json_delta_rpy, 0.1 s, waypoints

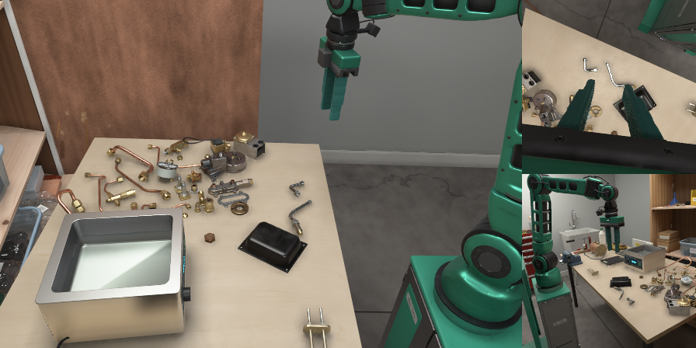R 569 -424 318, -1 0 -100, -25 97 0, 45. Camera 774 502 830, -3 -79 -62, -100 1 4

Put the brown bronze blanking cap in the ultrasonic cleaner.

{"arm": {"position": {"x": 26.3, "y": 13.0, "z": -16.1}, "rotation": {"roll": 0.1, "pitch": -0.3, "yaw": -1.1}}}
